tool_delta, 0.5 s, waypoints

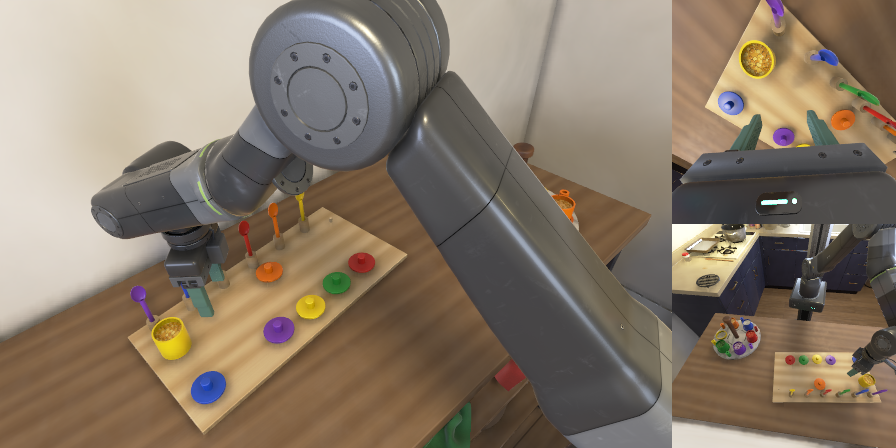R -239 519 468, 1 100 0, 2 0 100, 65. Base. Camera 631, -4 64 77, 100 7 0

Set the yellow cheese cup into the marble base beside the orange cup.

R579465521500500499500 B500500500
